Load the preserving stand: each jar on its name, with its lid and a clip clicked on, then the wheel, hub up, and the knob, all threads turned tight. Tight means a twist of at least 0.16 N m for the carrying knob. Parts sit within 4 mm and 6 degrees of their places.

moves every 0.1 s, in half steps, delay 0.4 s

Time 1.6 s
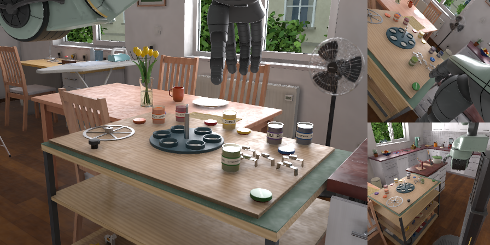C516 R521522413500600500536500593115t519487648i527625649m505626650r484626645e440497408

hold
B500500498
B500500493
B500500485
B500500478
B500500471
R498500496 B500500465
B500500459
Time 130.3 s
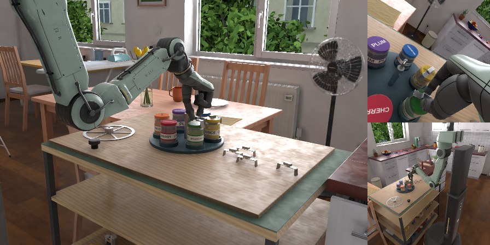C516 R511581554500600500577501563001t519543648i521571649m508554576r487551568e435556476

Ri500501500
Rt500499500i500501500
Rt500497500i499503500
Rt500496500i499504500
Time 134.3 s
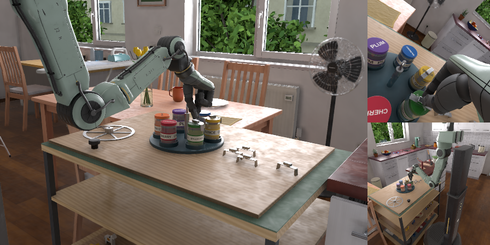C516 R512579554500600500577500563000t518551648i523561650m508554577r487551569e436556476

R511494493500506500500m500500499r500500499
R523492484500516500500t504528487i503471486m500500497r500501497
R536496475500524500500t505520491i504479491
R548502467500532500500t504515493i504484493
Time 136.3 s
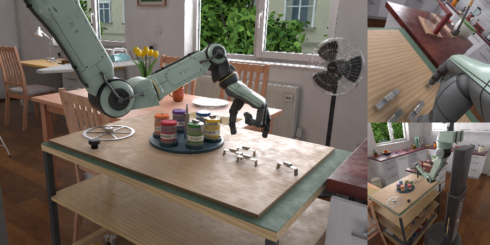C516 R555586524500600500596500471053t519507648i520605650m508553590r487548580e454549482

R553516464498534498500
R551514466500532500500
R542514471500528500500
R534514476500522498500
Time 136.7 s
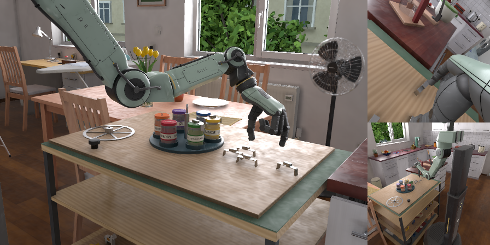C516 R567589516499600500584501446051t519508649i519604650m508553590r487548580e465543485

R521514483500514498500
R513510491498508500500
R504506496498504500500
hold
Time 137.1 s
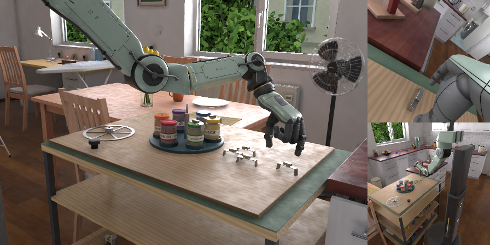C516 R578592509499600500569501428051t519509649i519604650m508553590r487548580e476534488

hold
hold
R500512500
R500526498
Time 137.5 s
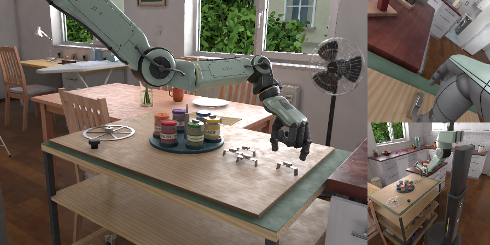C516 R580594507500600500565500424051t519509649i519604650m508553590r487548580e481530489

R500534498
R500538498t500501500
R500532500t500505500i500497500
R500524500
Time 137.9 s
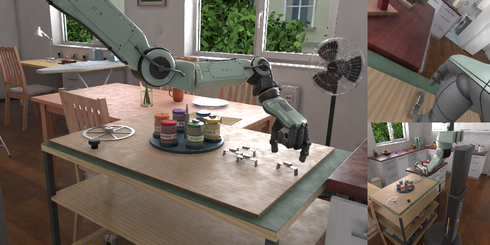C516 R580596507500600500565500424051t519509649i519604650m508553590r487548580e481530489

R500514500t500505500i500497500
R500508500t500504500i500496500
Rt500504500
Rt500504500i500496500
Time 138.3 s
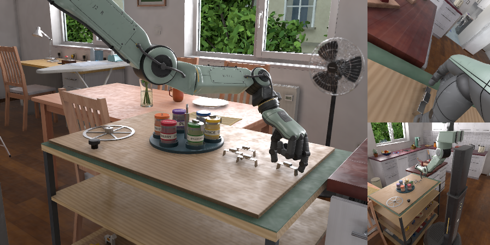C516 R580604507500600500565500424048t519511649i519603650m508553590r487548580e482529490

R500500500t500504500i500496500
Rt500504500i500495500
Rt501506499i501493499m500500499r500500499
Rt502521497i503479497m500500496r500500497
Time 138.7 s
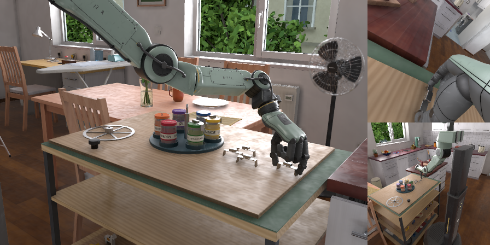C516 R580605507500600500565500424041t519516649i519599650m508553590r487548580e483528490

Rt503535492i505466493r500500496
Rt503538491i505464492m500500496
R498498502500498500500t503540490i504462490m500500496r500500496
R493488514500494500500m500500496
R484476531500488500500m500500496r500500497
R472464552500478500500m500500496r500501497
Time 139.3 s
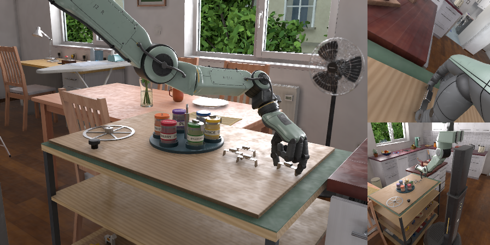C516 R580606507500600500565500424036t520519648i521595650m508553586r487548577e483528490

R461462571500470500500
R456462583500466500500m500500497r500501497
R454464585500464500500m500500497r500501497
R454466585502464500500
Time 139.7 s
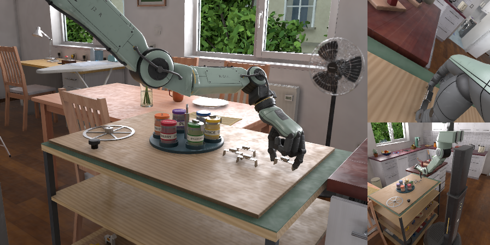C516 R578602511500600500570500429036t519519649i518595650m508553581r487548573e480531490

R454470585502464502500m500501498r500501498
R454468585500464502500
R454468585500464500500r500502499
R454468585502466500500
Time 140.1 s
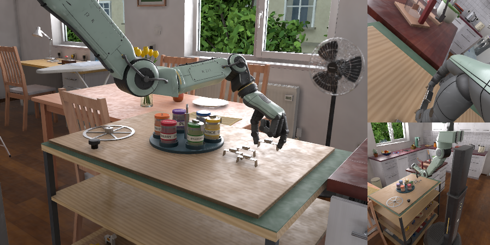C516 R568593530500600499587499450036t519519649i518595650m508553577r487550569e469538492

R452468585502466502500
R450468583500464502500
R450468581500464500500
R448468580502464500500
